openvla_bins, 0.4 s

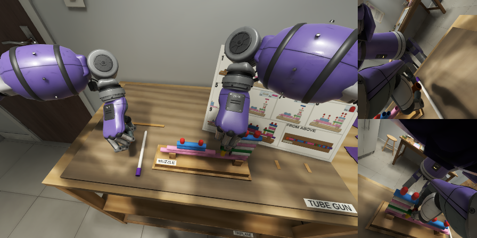R 126 63 363, 0 71 70, -29 67 -68, 2, tips 15 34 125, 16 57 126, 7 45 63, -10 43 55. L -145 69 434, 38 62 69, 12 -77 63, 7, tips 17 -31 106, 18 -61 108, 7 -45 63, -10 -43 56. Base. Head 28 46. Camera 433, 0 -69 -72

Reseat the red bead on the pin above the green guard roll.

128 129 129 128 128 128 1 128 128 128 128 128 128 128 128 128 128 128 128 128 128 128 128 128 128 0 129 129 129 128 128 128 128 128 128 128 128 128 128 128 128 128 128
